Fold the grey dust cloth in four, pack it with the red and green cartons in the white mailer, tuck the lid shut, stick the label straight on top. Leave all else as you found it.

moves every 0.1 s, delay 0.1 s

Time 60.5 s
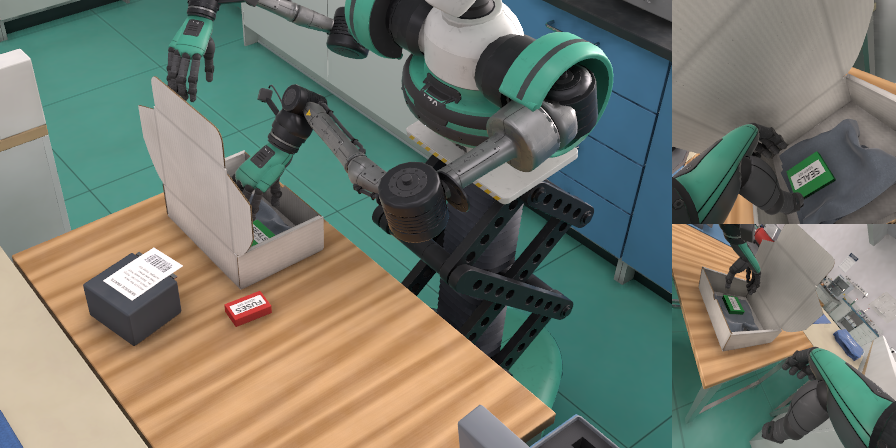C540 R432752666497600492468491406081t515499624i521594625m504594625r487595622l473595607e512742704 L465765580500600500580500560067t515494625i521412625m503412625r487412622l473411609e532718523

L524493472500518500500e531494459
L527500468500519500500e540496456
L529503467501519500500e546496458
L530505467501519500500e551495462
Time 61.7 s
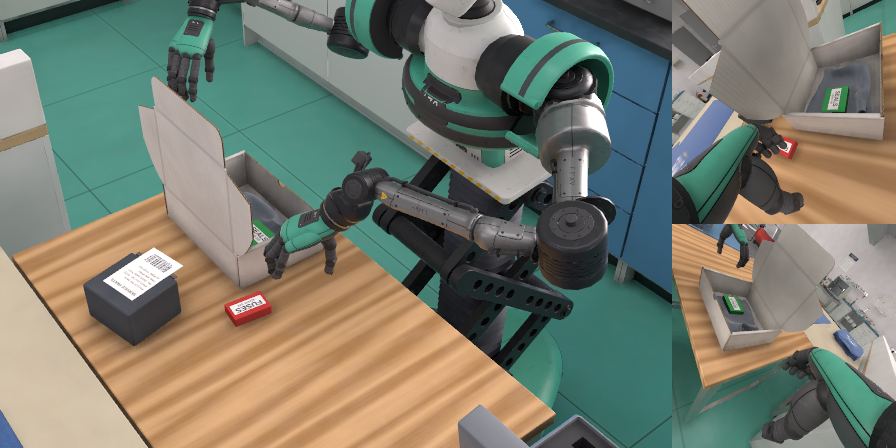C540 R432752666497600492468491406081t515499624i521594625m504594625r487595622l473595607e512742704 L488766537500600503599500484067t515494625i521412625m503412625r487412622l473412609e584709487

L482509472502519500500
L476510479501519500500e477502503
L471510485501519499500
L469509489501519499500
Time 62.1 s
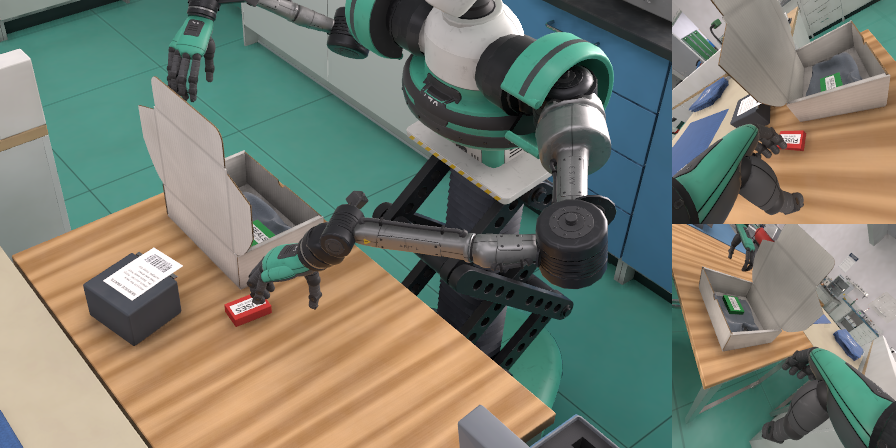C540 R432752666497600492468491406081t515499624i521594625m504594625r487595622l473595607e512742704 L482770525502600505590500457067t515494625i521412625m503412625r487412622l473412609e581709487

L471510494502519499500
L473509498502519500500
L477508506502519498500
L482506514502518497500
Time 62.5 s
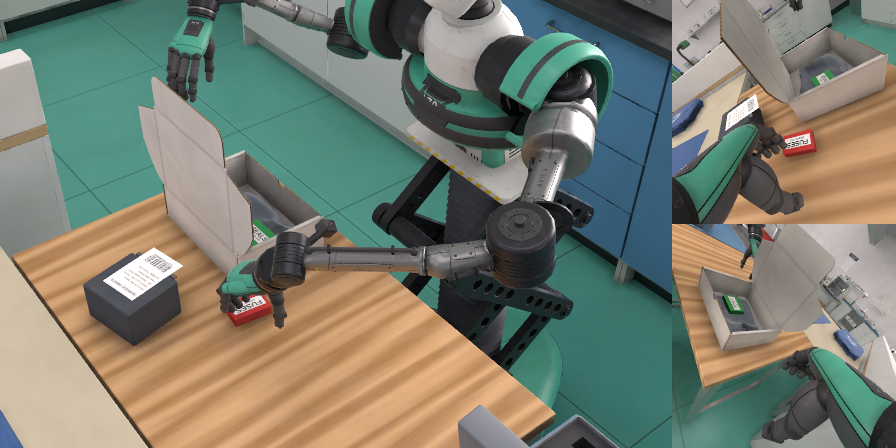C540 R432752666497600492468491406081t515499624i521594625m504594625r487595622l473595607e512742704 L469774522506600507575500434067t515494625i521412625m503412625r487412622l473412609e564714493

L486505522503518496500
L489504524503517496500
L494502517502510497500
hold
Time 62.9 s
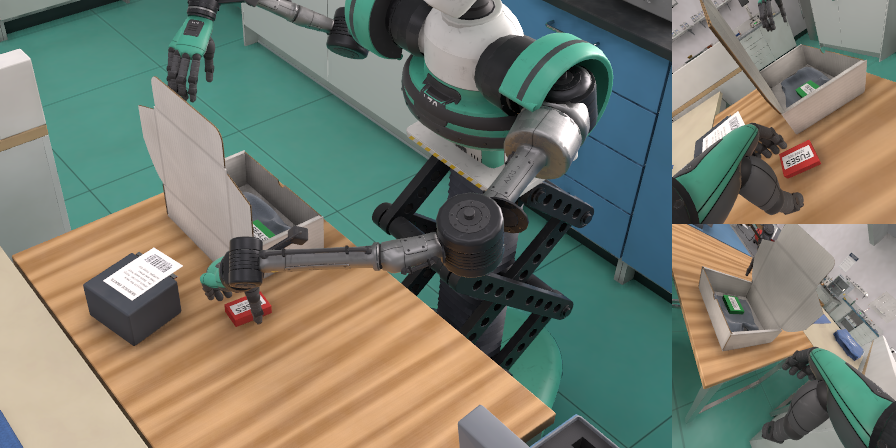C540 R432752666497600492468491406081t515499624i521594625m504594625r487595622l473595607e512742704 L463777530514599509555500416067t515494625i521412625m503412625r487412622l473412609e549717503

L501499500500500500500
hold
hold
L499500500
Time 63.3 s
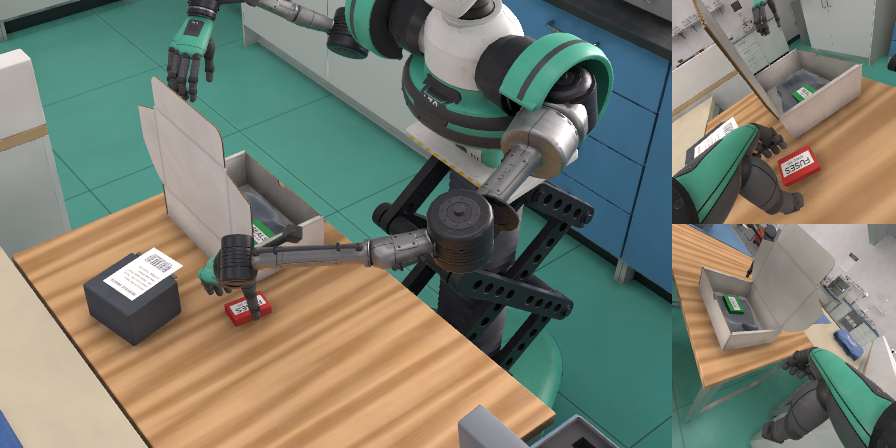C540 R432752666497600492468491406081t515499624i521594625m504594625r487595622l473595607e512742704 L463777531515598509552500415067t515494625i521412625m503412625r487412622l473412609e547717504

L498505502
L497512507500499500500
L498519509e496506506
L499523506500499500500e497507506
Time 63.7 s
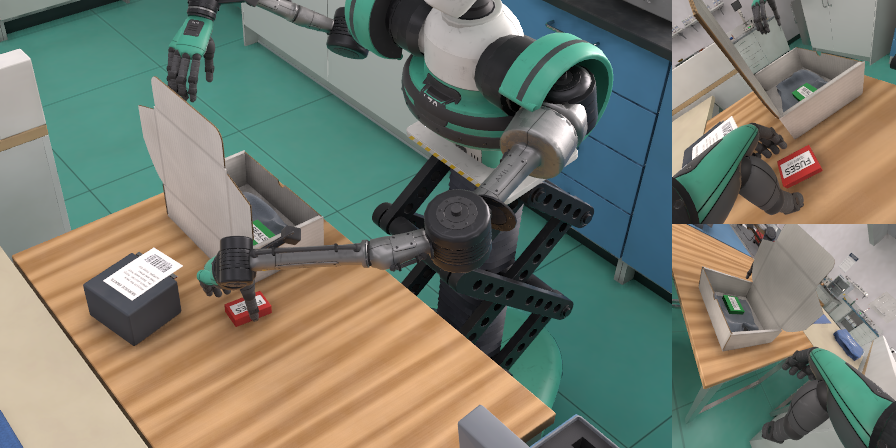C540 R432752666497600492468491406081t515499624i521594625m504594625r487595622l473595607e512742704 L462779533515598509553500415067t515494625i521412625m503412625r487412622l473412609e546718506

L499519502
L500509501
hold
Lm500499501
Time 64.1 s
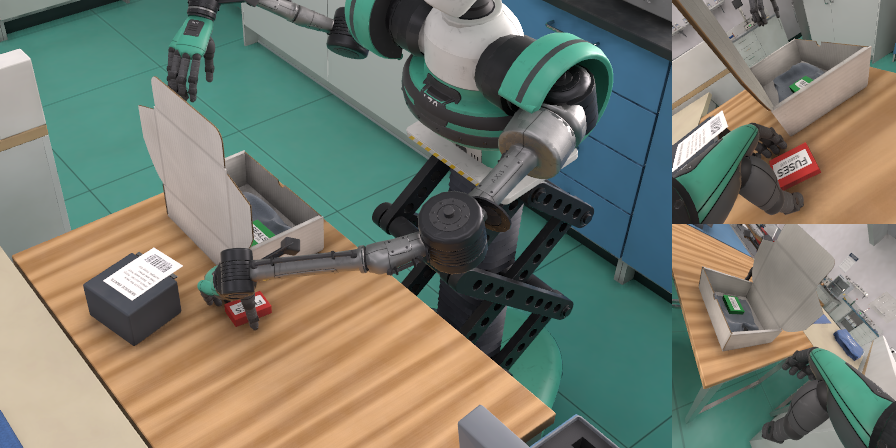C540 R432752666497600492468491406081t515499624i521594625m504594625r487595622l473595607e512742704 L461786534514598510553501415066t515494625i521412625m504413625r487412622l473412609e545721508

Lt500496500i500505500m500505501r500505500l499503500
Ll499503500
L501502499i500505500r500505500l499501499
Lt500497500i500505500m500505500r500505500l500498499
